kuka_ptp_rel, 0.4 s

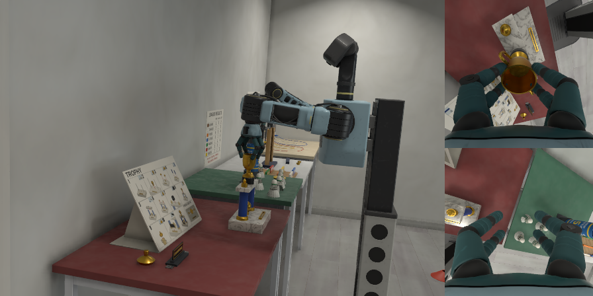R joints 49 76 -29 126 74 -99 107, 455 -346 364, 41 -11 -91, 33 -91 25, 48, tips 19 -32 131, 19 32 131, -19 33 131, -19 -33 131. L joints 95 0 -89 83 -85 92 -122, 412 -94 293, 0 0 -100, -91 43 0, 37, tips 19 27 130, 19 -26 131, -19 -28 131, -19 28 131. Torso joints 729. Base. Camera 57 1757 587, 25 -96 -14, -96 -26 6

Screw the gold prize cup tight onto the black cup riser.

R: PTP_REL {A1 -0.03, A2 0.02, A3 -0.01, A4 -0.07, A5 -0.01, A6 0.06, A7 -0.06}
R: GRIP(48.7)
L: PTP_REL {A1 -0.17, A2 -0.21, A3 0.13, A4 -0.39, A5 -0.17, A6 0.10, A7 -6.63}
L: GRIP(22.4)
L: SET_index({index_x 1.0, index_y -0.7, index_z 0.0})
L: SET_middle({middle_x 1.0, middle_y -0.4, middle_z 0.0})
L: SET_ring({ring_x 1.0, ring_y 0.4, ring_z 0.5})
